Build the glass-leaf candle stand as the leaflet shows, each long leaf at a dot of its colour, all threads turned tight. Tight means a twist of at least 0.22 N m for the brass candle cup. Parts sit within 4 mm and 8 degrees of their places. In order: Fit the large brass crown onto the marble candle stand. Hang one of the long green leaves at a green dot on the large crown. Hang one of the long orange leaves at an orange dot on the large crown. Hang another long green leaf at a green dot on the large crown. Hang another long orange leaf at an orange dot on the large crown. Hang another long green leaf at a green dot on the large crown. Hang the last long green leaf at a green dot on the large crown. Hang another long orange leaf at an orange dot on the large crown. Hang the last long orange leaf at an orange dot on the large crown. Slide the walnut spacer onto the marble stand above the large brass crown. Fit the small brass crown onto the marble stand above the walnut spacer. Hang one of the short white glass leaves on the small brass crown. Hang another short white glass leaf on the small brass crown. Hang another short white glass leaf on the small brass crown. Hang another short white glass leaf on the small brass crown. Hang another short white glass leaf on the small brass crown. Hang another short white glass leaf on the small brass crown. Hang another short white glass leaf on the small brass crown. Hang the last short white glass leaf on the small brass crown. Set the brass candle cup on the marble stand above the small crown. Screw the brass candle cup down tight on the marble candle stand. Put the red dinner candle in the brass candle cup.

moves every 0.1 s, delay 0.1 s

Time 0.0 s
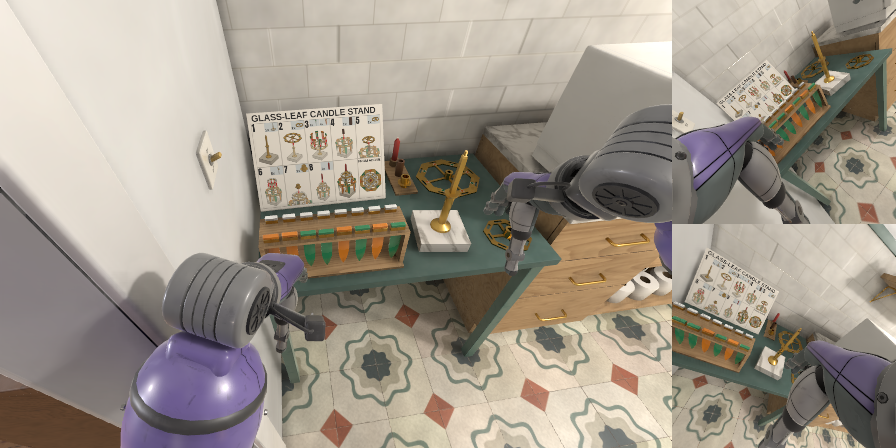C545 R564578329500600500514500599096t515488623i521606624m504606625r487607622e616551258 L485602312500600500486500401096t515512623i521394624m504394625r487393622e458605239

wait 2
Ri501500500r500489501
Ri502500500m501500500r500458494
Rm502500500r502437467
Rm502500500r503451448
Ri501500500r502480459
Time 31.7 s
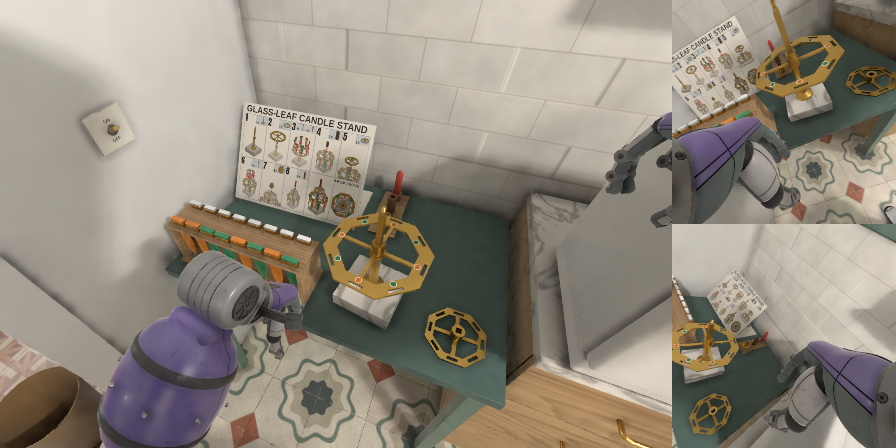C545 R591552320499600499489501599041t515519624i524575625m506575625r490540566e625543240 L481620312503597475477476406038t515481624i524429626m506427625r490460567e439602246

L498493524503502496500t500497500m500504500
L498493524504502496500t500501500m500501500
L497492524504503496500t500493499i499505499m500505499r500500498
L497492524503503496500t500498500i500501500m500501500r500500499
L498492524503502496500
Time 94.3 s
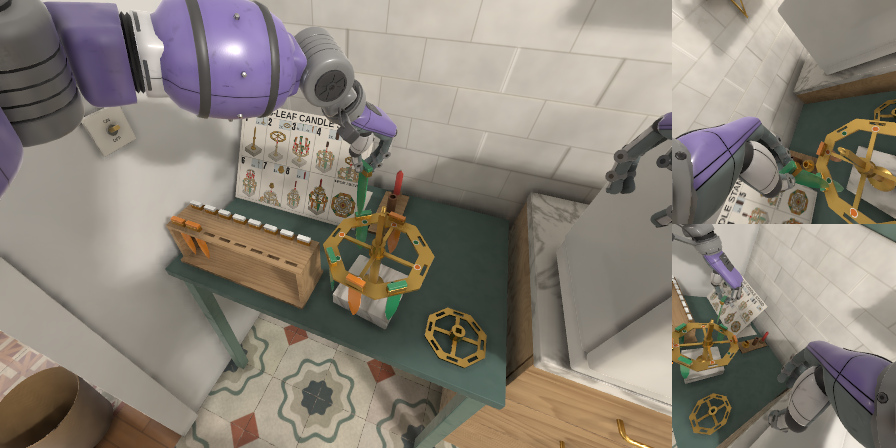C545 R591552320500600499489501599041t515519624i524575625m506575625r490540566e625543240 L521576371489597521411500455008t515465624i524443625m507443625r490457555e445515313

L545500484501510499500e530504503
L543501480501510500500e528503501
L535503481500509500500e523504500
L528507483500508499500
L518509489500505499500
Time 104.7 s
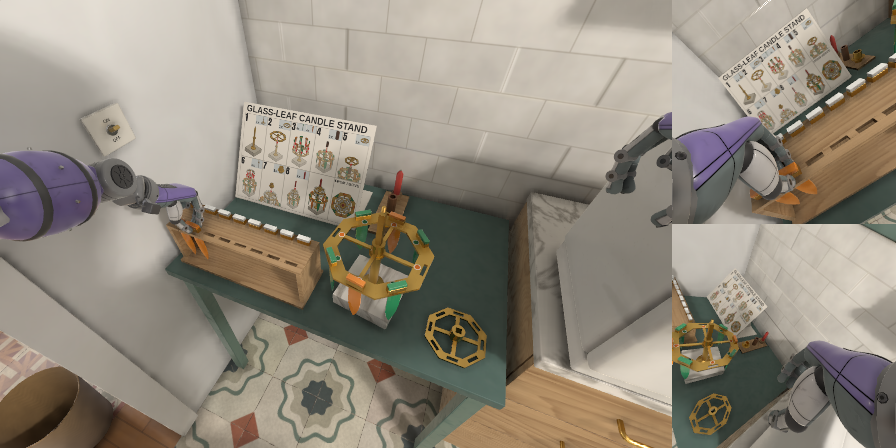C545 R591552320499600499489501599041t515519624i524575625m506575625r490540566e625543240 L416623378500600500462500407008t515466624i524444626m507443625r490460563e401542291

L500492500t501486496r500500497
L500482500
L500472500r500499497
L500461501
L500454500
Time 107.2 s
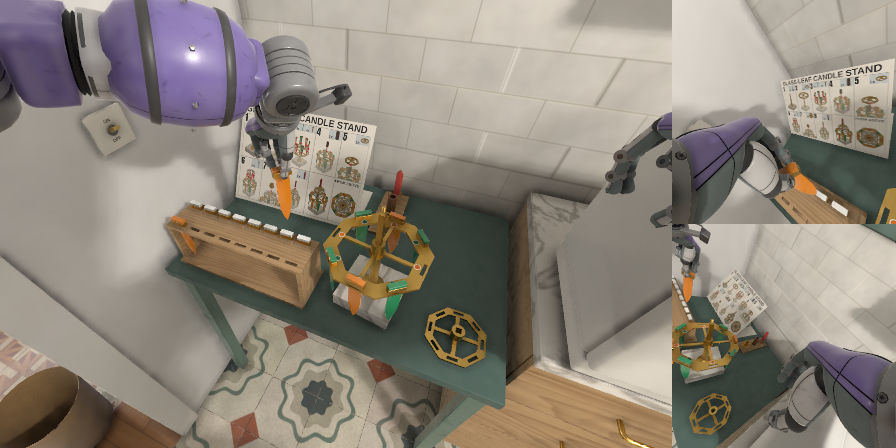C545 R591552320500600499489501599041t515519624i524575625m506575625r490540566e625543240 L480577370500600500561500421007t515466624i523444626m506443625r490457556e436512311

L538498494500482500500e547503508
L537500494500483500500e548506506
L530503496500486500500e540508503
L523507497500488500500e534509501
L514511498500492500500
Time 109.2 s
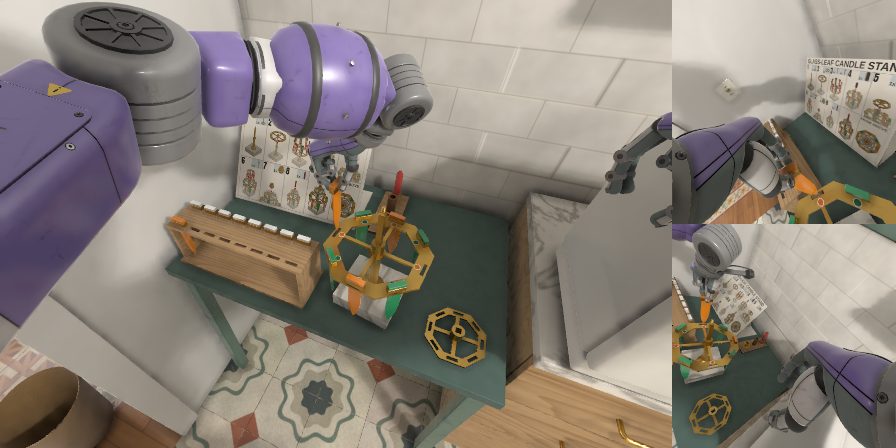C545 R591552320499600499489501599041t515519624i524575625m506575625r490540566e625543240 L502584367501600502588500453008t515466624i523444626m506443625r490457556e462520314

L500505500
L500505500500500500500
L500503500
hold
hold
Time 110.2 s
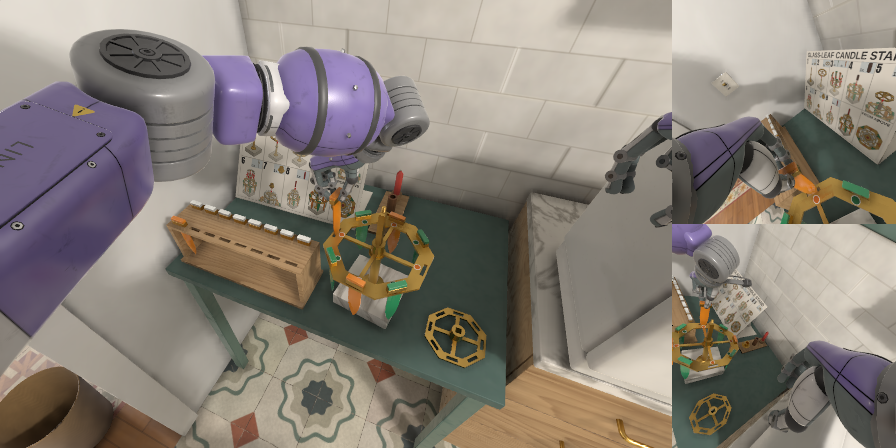C545 R591552320499600499489501599041t515519624i524575625m506575625r490540566e625543240 L502593367500600501589500455008t515466624i523444626m506443625r490457556e465525314

L500535499e507518499
L500535500
L500532500
L500526499
L500520500
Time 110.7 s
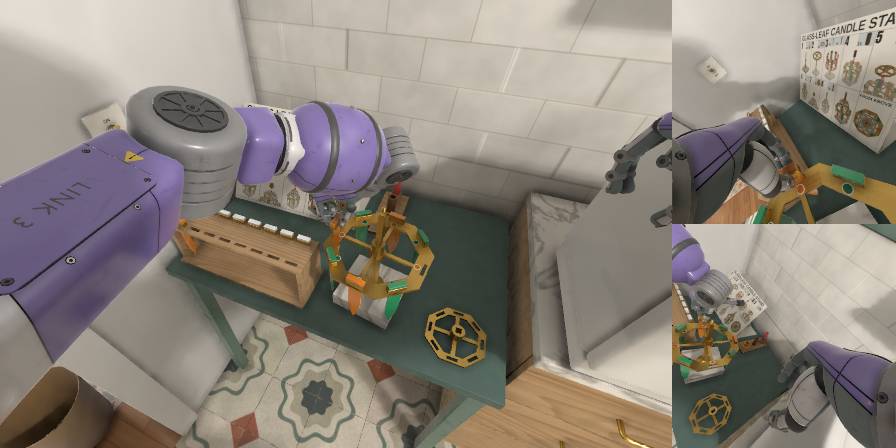C545 R591552320499600499489501599041t515519624i524575625m506575625r490540566e625543240 L502611367500600500589500455007t515466624i523444626m506443625r490457556e468536313

L500511501
L500506500
L500502499
hold
hold
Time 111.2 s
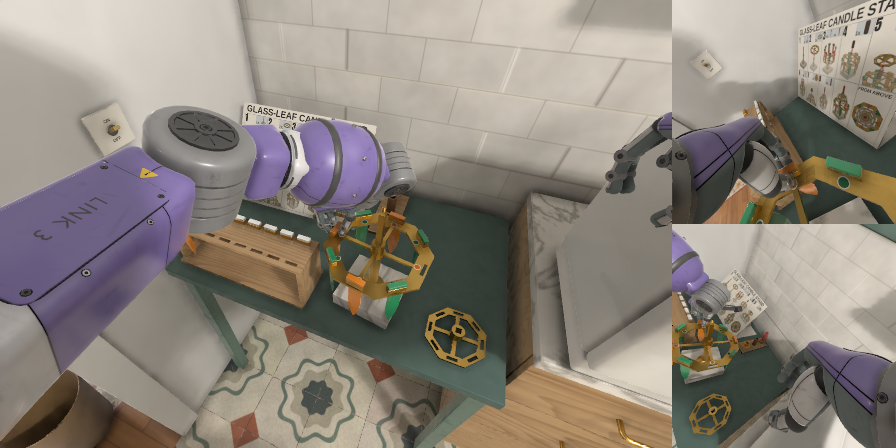C545 R591552320499600499489501599041t515519624i524575625m506575625r490540566e625543240 L502614367500600501589500455007t515466624i523444626m506443625r490457556e469538312

hold
L500500500t501493498i499504499m500503499
L500501500t500501500i500501500m500501500
Li500499500m500499500
Lt500501500i500498500m500498500
Lt500501500i500497500m500497500
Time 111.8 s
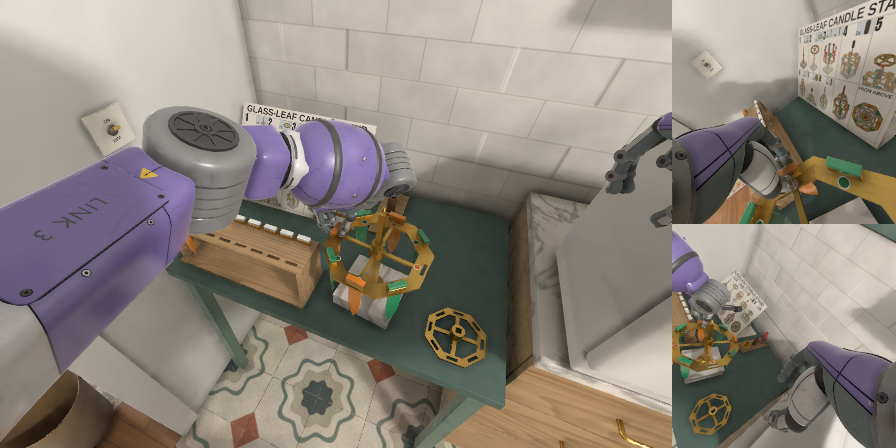C545 R591552320499600499489501599041t515519624i524575625m506575625r490540566e625543240 L502614367500600501589500455011t514468624i524443626m506441626r490457556e469538312

L500500500t500502500i500497500m500497500
L500496500t500509500i500490500m500492500r500501504
L500491501t501510500r500501505
L498482501t501505500r500501505
L494476501500501500500t501500500r500501505e489481504
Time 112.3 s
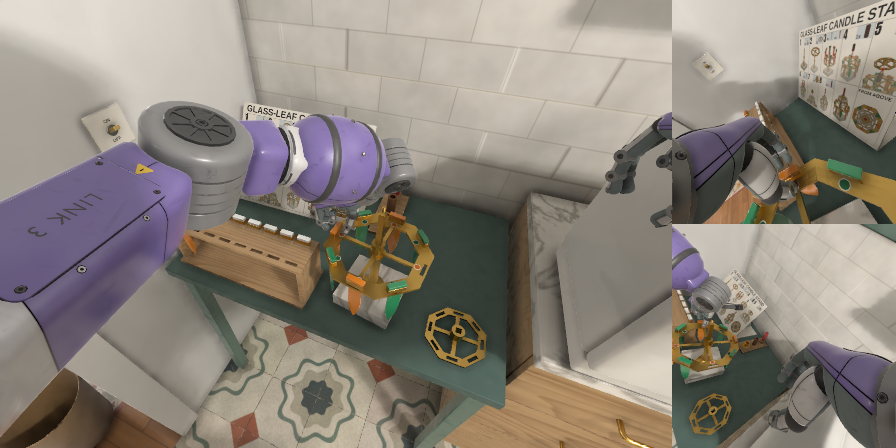C545 R591552320499600499489501599041t515519624i524575625m506575625r490540566e625543240 L501609367500600501589500455029t515476624i524432626m506433626r490458561e468536313

L486470502500504501500t500498500i500500499r500501504
L477470504499507502500r500501503
L467470506499510502500r500501502
L460472507499512502500
L458474507499512502500e455476496
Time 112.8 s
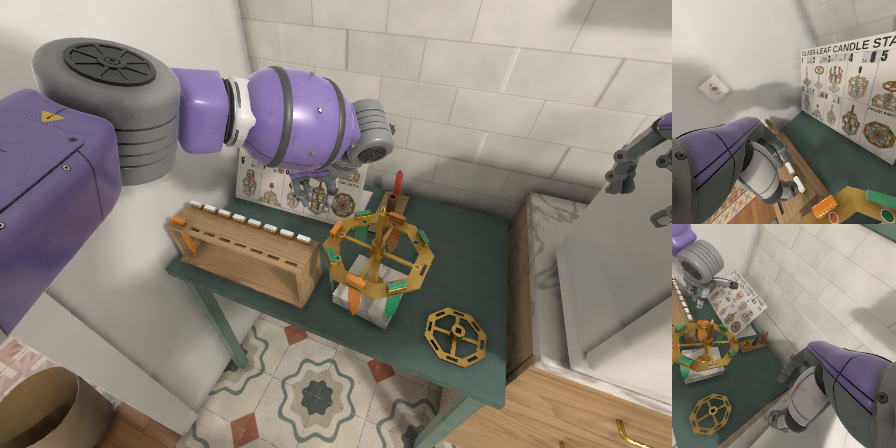C545 R591552320499600499489500599041t515519624i524575625m506575625r490540566e625543240 L487594369497600500581502442027t515475624i524432625m506432626r490460566e450523314

L456474507499512502500e456476493
L457474507499513502500e456479489
L455474508499513502500e456482486
L455474508499513502500
L456475507498513503500
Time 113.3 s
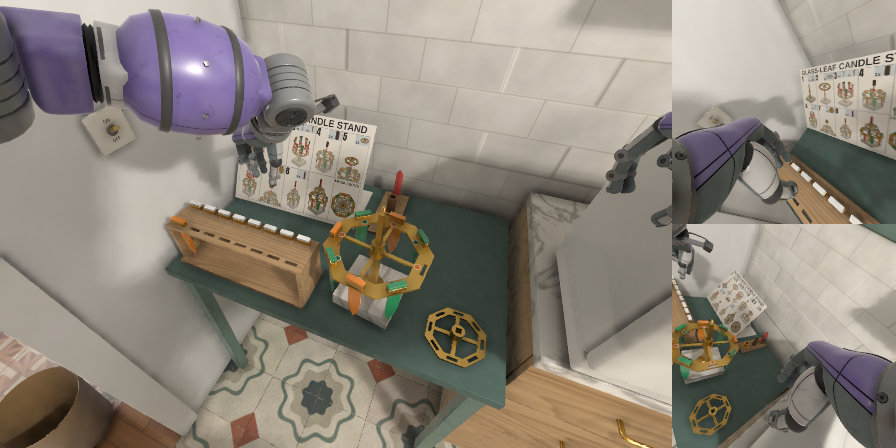C545 R591552320499600499489500599041t515519624i524575625m506575625r490540566e625543240 L463580373494600500565504424027t515475624i524432625m506432626r490460566e426512308

L457474507499512503500
L457474507499512502500e466491479
L457475507499513502500e469491478
L456475507499513502500
L456474507499513503500
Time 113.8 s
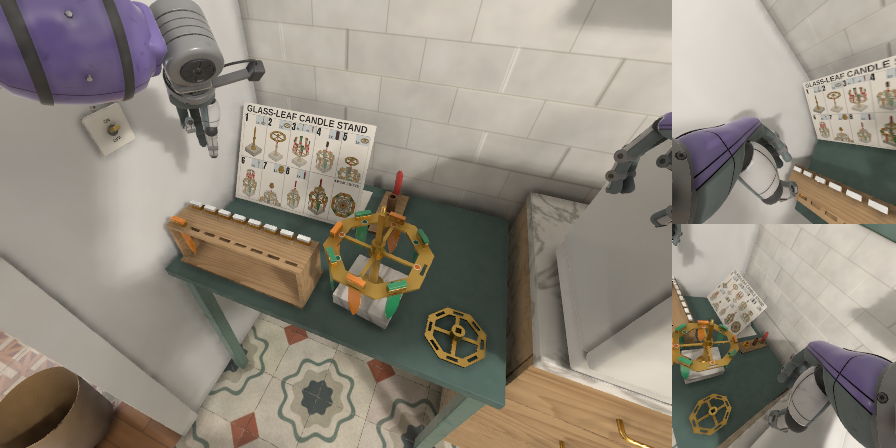C545 R591552320499600500489500599041t515519624i524575625m506575625r490540566e625543240 L439566377489599500544505410027t515475624i524432625m506432626r490460566e408508296

L455474507499513503500
L456474507499513502500
L457476507499512502500e484498483
L461481506500512502500e488498487
L466490505500512503500
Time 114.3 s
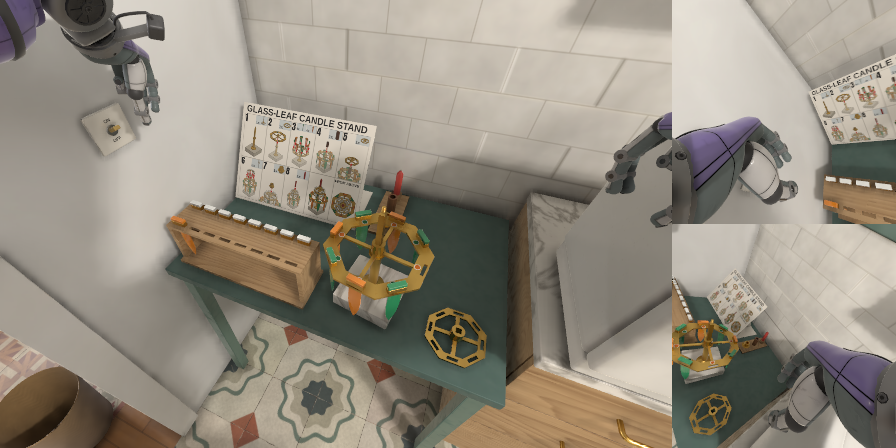C545 R591552320499600499489501599041t515519624i524575625m506575625r490540566e625543240 L415553380485599502521505402027t515475624i524432625m506432626r490460566e398507286

L474505504499513503500
L484524503499512502500
L491537502499512502500
L498546500500513503500
L500551499500513502500
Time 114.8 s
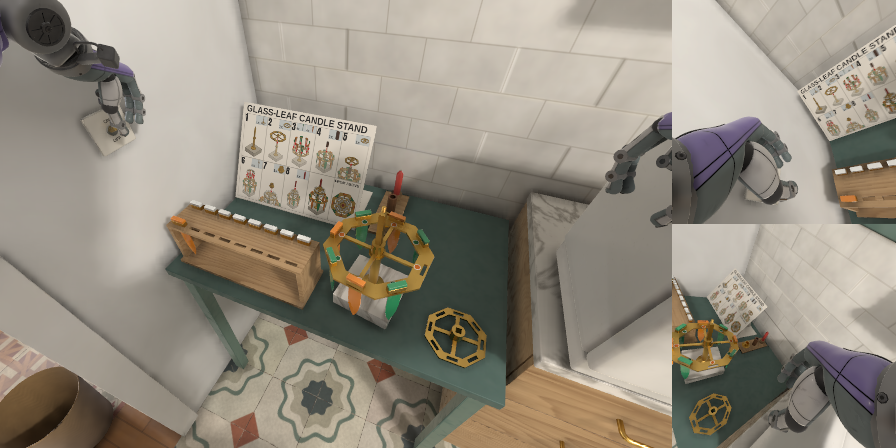C545 R591552320499600499489501599041t515519624i524575625m506575625r490540566e625543240 L407567382481598504497504400027t515474624i524432625m506432626r490460566e394515284

L501551500499512502500e500513502
L500553500499513502500
L500552500499513502500
L500551499500512502500
L500550499500512502500
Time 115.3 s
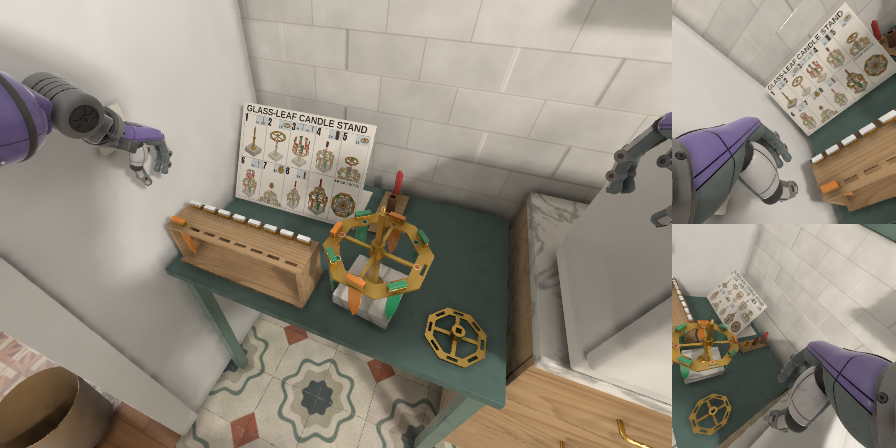C545 R591552320499600499489501599041t515519624i524575625m506575625r490540566e625543240 L407597382478597508471501404027t515474624i524432625m506432626r490460566e395524287

L500547500500510501500
L500543500500507501500e510518510
L500537500500504501500e510516510
L500532500e509516508
L500525499e507514505
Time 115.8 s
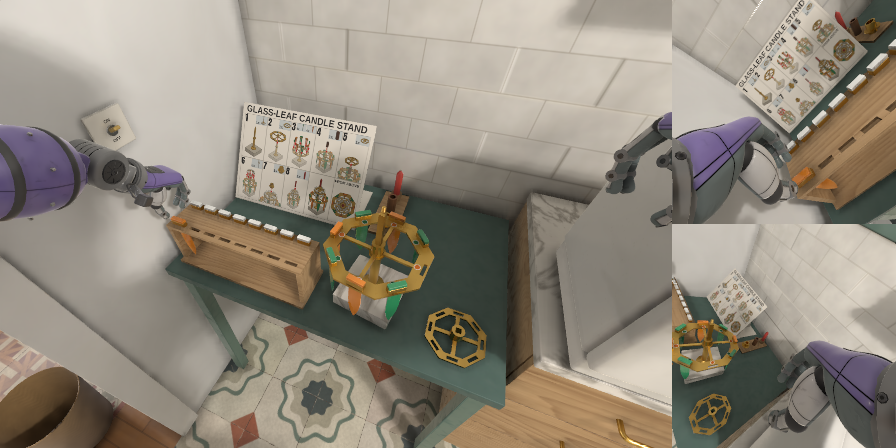C545 R591552320499600499489501599041t515519624i524575625m506575625r490540566e625543240 L406617382477597509462500407027t515474624i524432625m506432626r490460566e400534291

L500518500e506511504
L500511500500500500500e504507503
L501507500e502504502
Le501501501
hold
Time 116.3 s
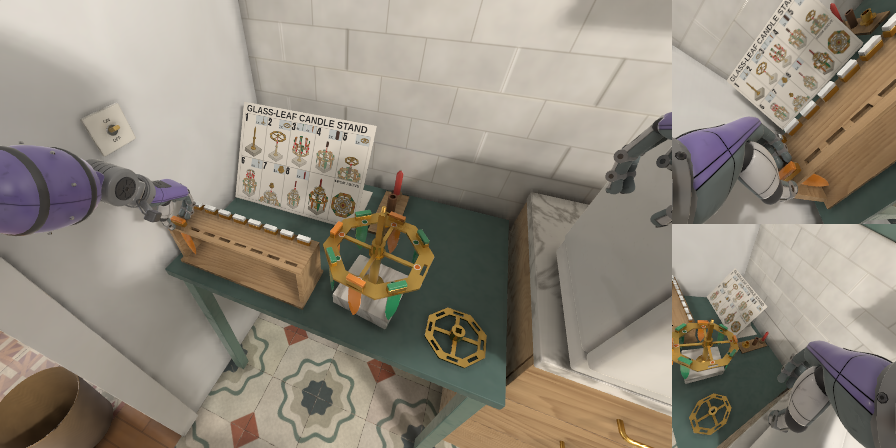C545 R591552320499600499489501599041t515519624i524575625m506575625r490540566e625543240 L407623382477597509462500407027t515474624i524432625m506432626r490460566e402537293

hold
hold
L499501500500501500500t500497500i500502500m500503500
L498501501t500495500i500504500m500506500
hold
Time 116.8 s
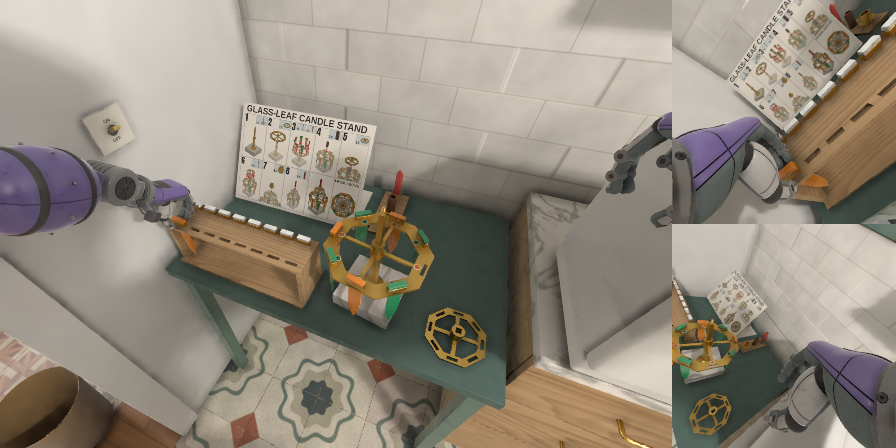C545 R591552320499600499489501599041t515519624i524575625m506575625r490540566e625543240 L406623382477597510461500408022t515472624i524434625m506435626r490460566e402538293

Lt500496500i500504500m500506499
Lt500496500i500504500m500506499
Lt500496500i500504500m500505500
Lt500496500i500504500m500504500
Lt499500500i500504500m500499500
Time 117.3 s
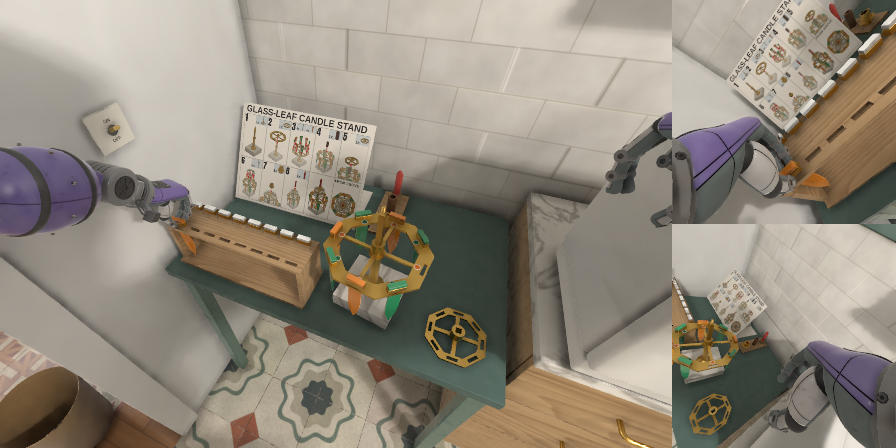C545 R591552320499600499489501599041t515519624i524575625m506575625r490540566e625543240 L406623382477597510461500408011t515467625i524440625m506443626r490460566e402538293

Li500504501
Lt500497499i500499500m500502499
Lt501491498i499501499m500505499r500500499
Lt502486496i499504498m500507498r500500497
Lt502485495i499507497m500507497
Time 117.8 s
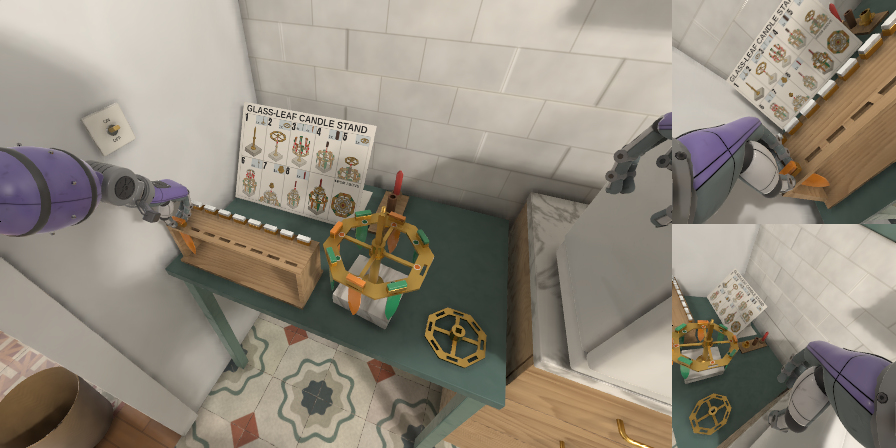C545 R591552320499600499489501599041t515519624i524575625m506575625r490540566e625543240 L406623382477597510461500408008t515465624i523441625m506443626r490460565e402538293

Lt501488496i499506498r500500497
L500497500t500491497i499505498m499506497r500500497
L500492500
L500482500r500499497
L500472500t501490497m500505498r500499497
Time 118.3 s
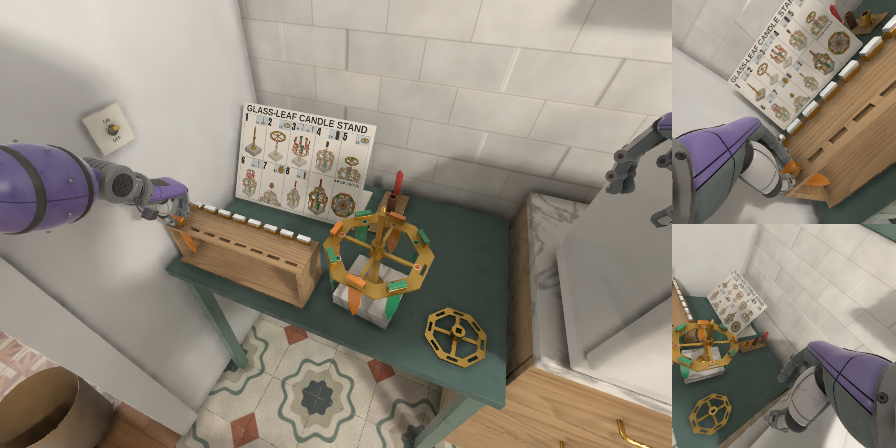C545 R591552320499600499489501599041t515519624i524575625m506575625r490540566e625543240 L406619382477597510461500408008t515465624i523442625m506443625r490460560e400536292

L500462500
L500454500r500499498
L501451500e491476492
L503452499499501500500t501488496m500506497r500499498
L510458496499504500500t501486496i499506498m500507497r500499499
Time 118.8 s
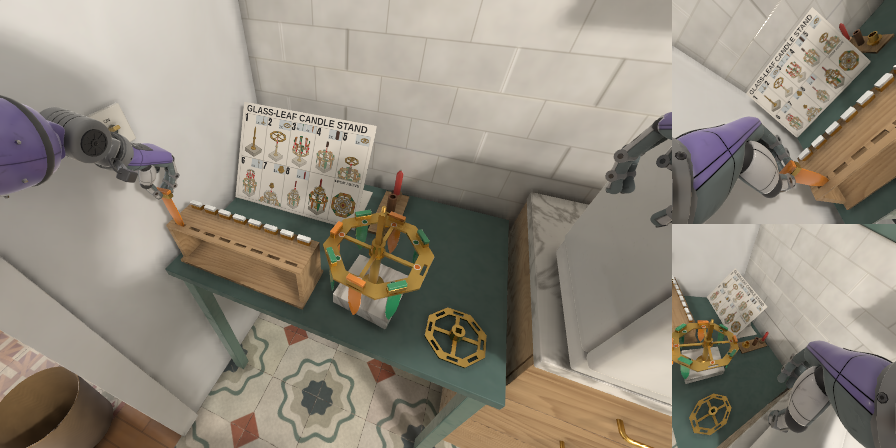C545 R591552320499600499489501599041t515519624i524575625m506575625r490540566e625543240 L407595382477597510461500408008t516465624i523442625m506443625r490458557e395525287

L518468492499507499500r500499499
L530479488500511499500
L538486484500514500500
L544491482500516500500t500488496
L546494480499517500500t501486495m499508496e499495498
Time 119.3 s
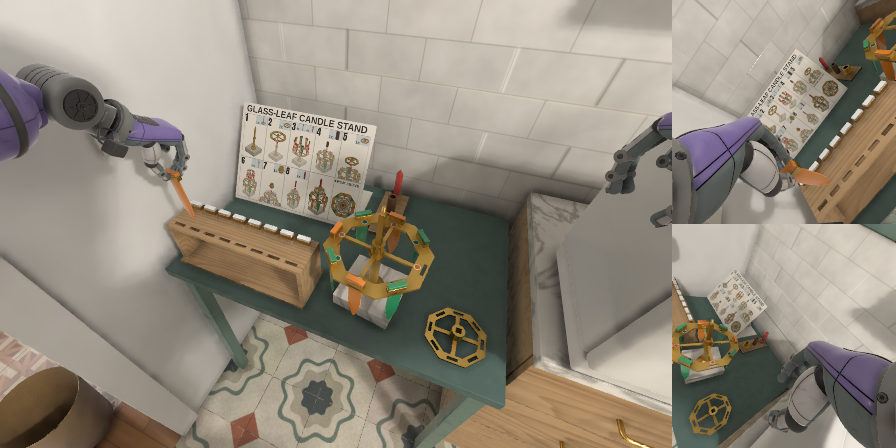C545 R591552320499600499489501599041t515519624i524575625m506575625r490540566e625543240 L424584375480597515442500419008t516465624i523442625m507443625r490457556e392521282

L547495480499517500500e502494502
L548494481500517499500e502496502
L548494480500517499500t500489496i499505498m499507497e504497505
L548494479499517500500t500487496i499506498e506496507
L547494480499517500500t500488496e508495509
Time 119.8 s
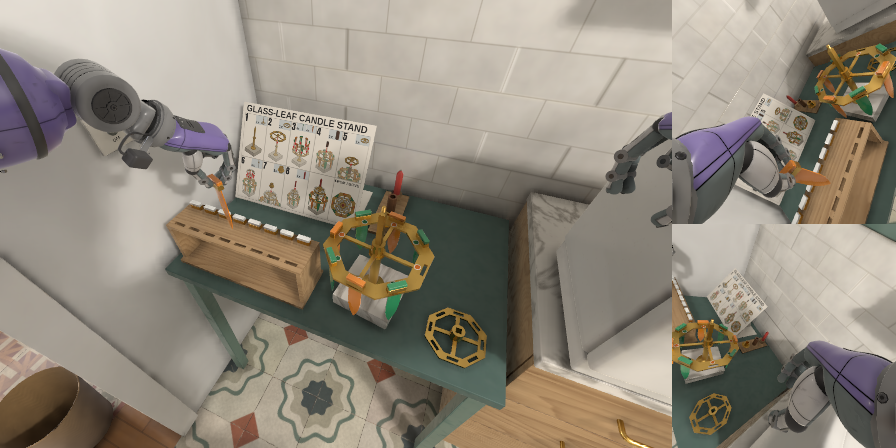C545 R591552320499600499489501599041t515519624i524575625m506575625r490540566e625543240 L450580364485597520419500441008t515465624i523442625m506443625r490457556e393518284

L548494481500517499500t500490497i500505499m500506498
L547494481500517499500i500504499
L548494480499517500500
L547495480499517500500e516496516
L547495480500517500500e519494517
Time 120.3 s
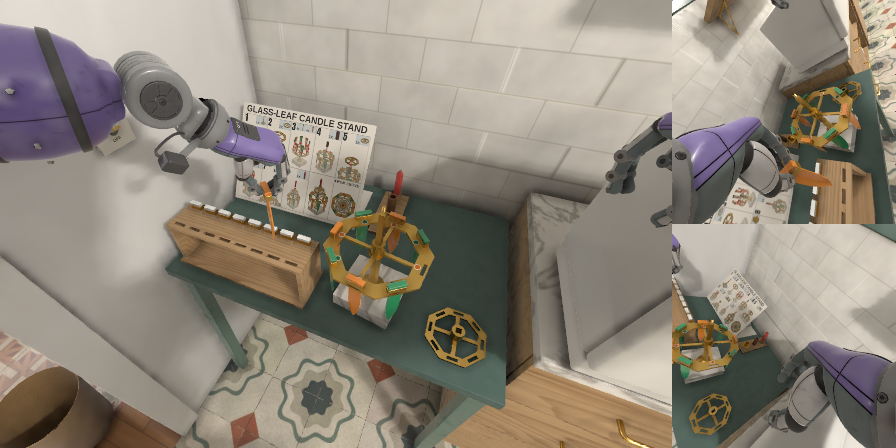C545 R591552320500600499489501599041t515519624i524575625m506575625r490540566e625543240 L479577353493597523404499473008t515465624i524442625m506443626r490457556e400516292

L548496480500517499500e522494518
L546497481500517499500
L547499481500517500500
L546500481500516500500
L546500481499516499500
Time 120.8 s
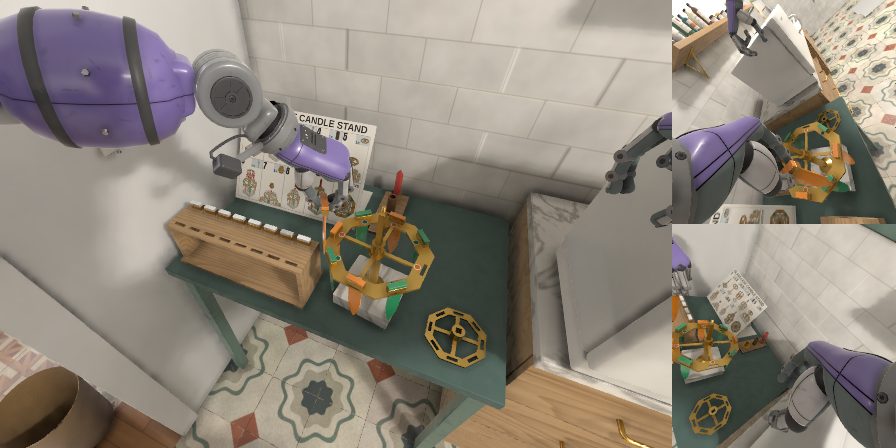C545 R591552320500600499489501599041t515519624i524575625m506575625r490540566e625543240 L503576344500597524400499502008t515465624i524442625m506443626r490457556e414515302

L546500483499517499500e533502518
L547500487500517500500
L547499493501516500500
L548500499500516499500t501488497i499505498m499508496
L546501505500516499500t501487496i499506498e548513512
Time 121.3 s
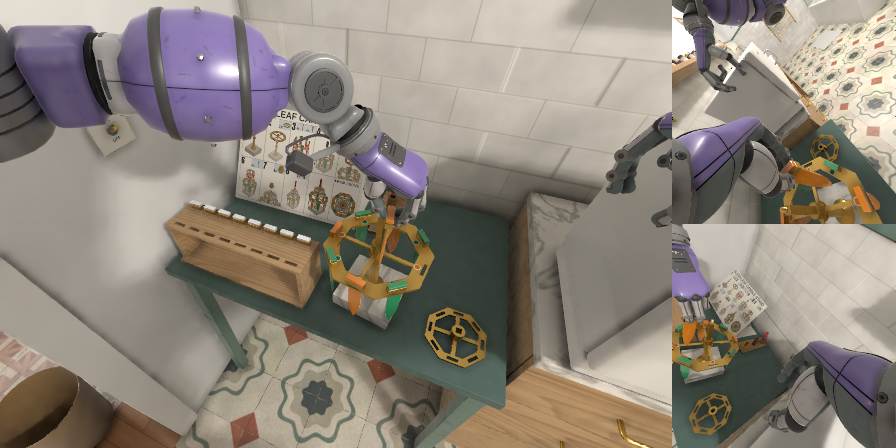C545 R591552320500600499489501599041t515519624i524575625m506575625r490540566e625543240 L529576338508597523406500533008t515465624i524442625m506443626r490457556e435519312

L540504507500514500500t501486496e545512508
L532506506500512500500m500508496e538513505
L520510504500508500500e526513503
L511509503501504499500e514508501
L504507502501502499500t501488496i499505498m500507496
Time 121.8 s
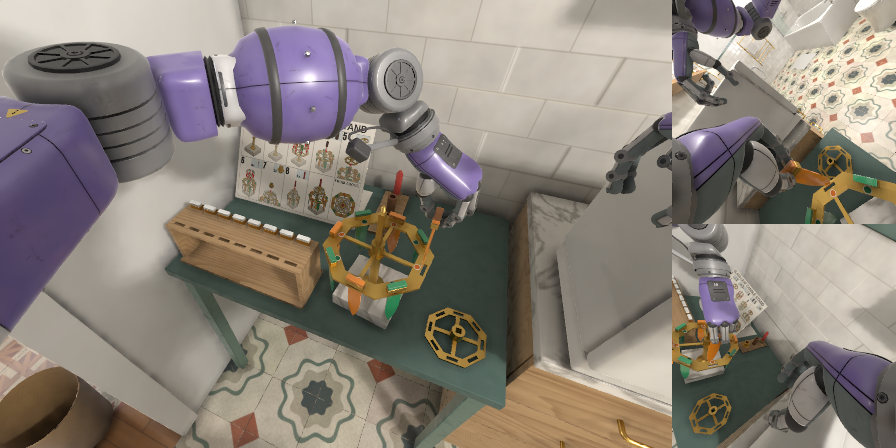C545 R591552320499600499489501599041t515519624i524575625m506575625r490540566e625543240 L544580341512597521414500550007t516465625i524442625m506444625r490457556e453525314

L501506501t500491497i499504499m499506497
Lm499506497
Lt500490497
hold
hold
hold
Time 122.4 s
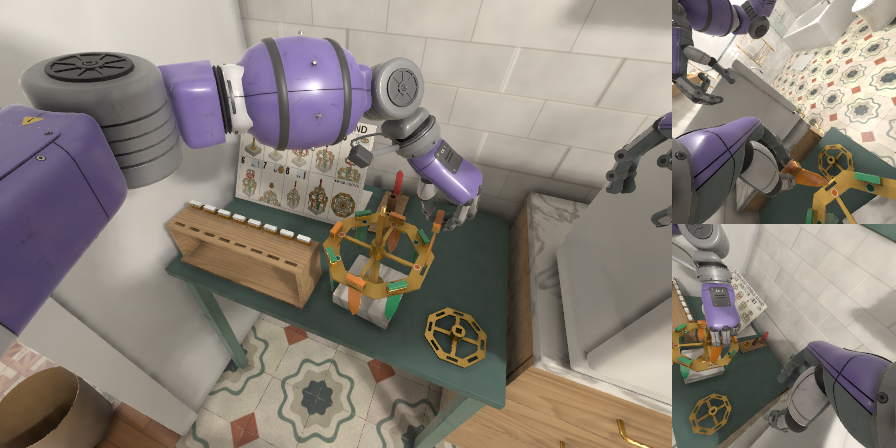C545 R591552320499600499489501599041t515519624i524575625m506575625r490540566e625543240 L544581341513597521414500551008t516466625i524442625m506444625r490457556e454527314

L500501500500501501500
L501502500500503501500
L502503500500504501500
L502504501501505501500
L502504500501505501500
L501505500
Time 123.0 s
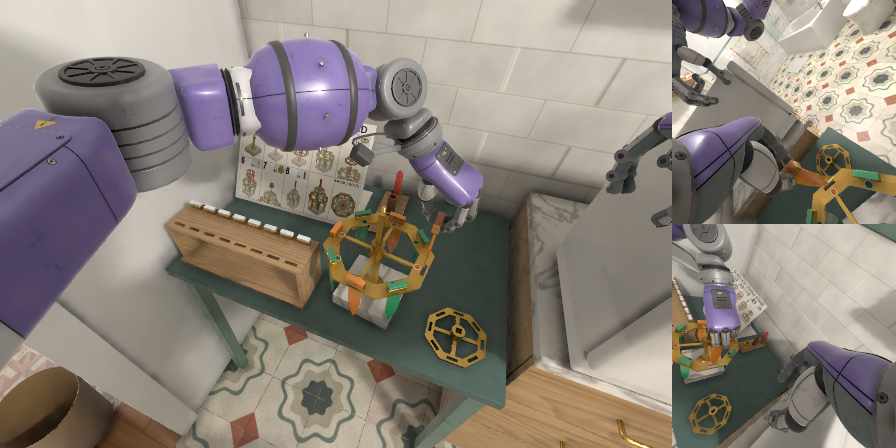C545 R591552320499600499489501599041t515519624i524575625m506575625r490540566e625543240 L545583342512597521418498557008t516466625i524442625m506444625r490457556e457528314

L500505500
L500505500
L500504500
L500503500
hold
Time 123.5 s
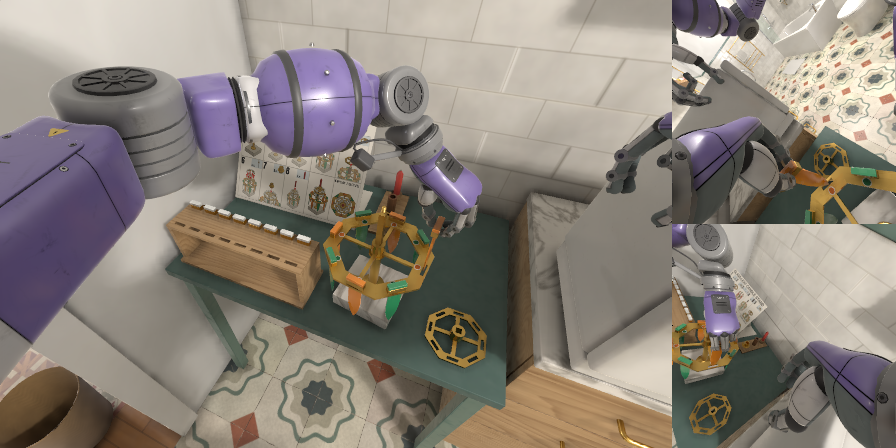C545 R591552320499600499489501599041t515519624i524575625m506575625r490540566e625543240 L545585341512597521418498558008t516466625i524442625m506444625r490457556e457530314

hold
L500500500
hold
L500501500500501500500
L500503500
L501507500500501500500
L501516501500502500500
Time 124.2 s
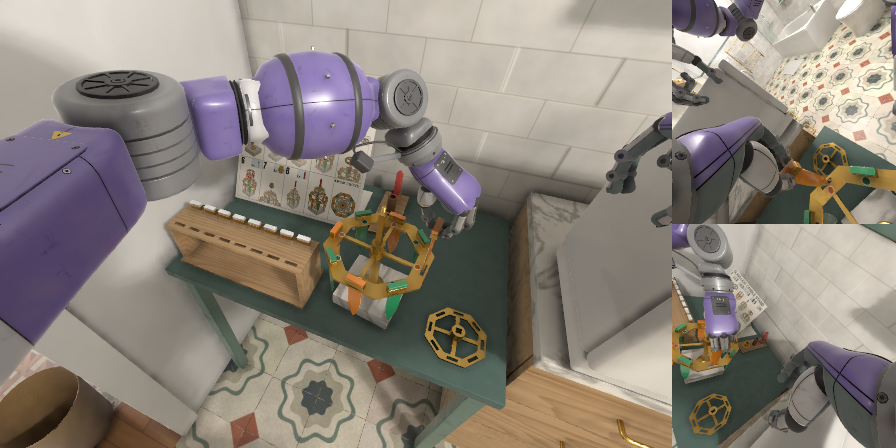C545 R591552320499600499489501599041t515519624i524575625m506575625r490540566e625543240 L545586342512597520419498559008t516466625i524442625m506444625r490457556e458531314

L500524500500503500500
L500531500e506516498
L500535500e506517497
L500535500t499490497m500505498e506519497
L500534500e506520496
